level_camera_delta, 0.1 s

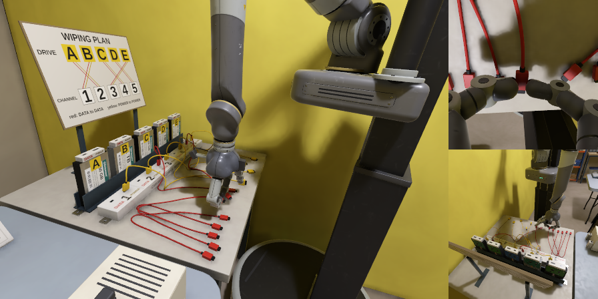R 20 409 574, 2 100 6, 35 -6 94, 8, tips 0 -18 158, 30 116 164, 0 13 160, -30 116 164. Base. Camera 454, 3 39 92, 100 -8 0

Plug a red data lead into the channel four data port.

R499484501500500500492t500505498i500496503m500492496r500496503 B500500500
